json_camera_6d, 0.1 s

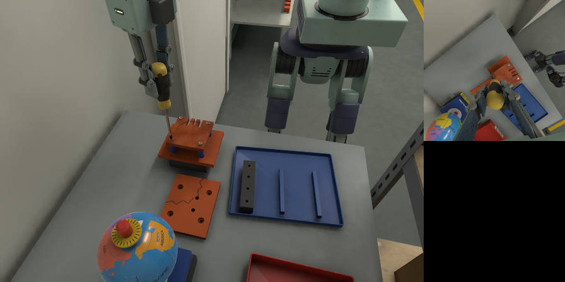R -105 -118 544, 2 67 75, 57 -62 54, 32. Base. Camera 589, -3 -66 -75
{"arm": {"position": [-0.105, -0.118, 0.544], "rotation": [-0.824, -0.411, 0.390, 0.567, -0.623, 0.539], "gripper": 0.032}, "base": [0.000, 0.000, 0.000]}

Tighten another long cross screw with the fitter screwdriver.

{"arm": {"position": [-0.103, -0.116, 0.546], "rotation": [-0.492, -0.646, 0.584, 0.870, -0.381, 0.312], "gripper": 0.023}, "base": [0.000, 0.000, 0.000]}
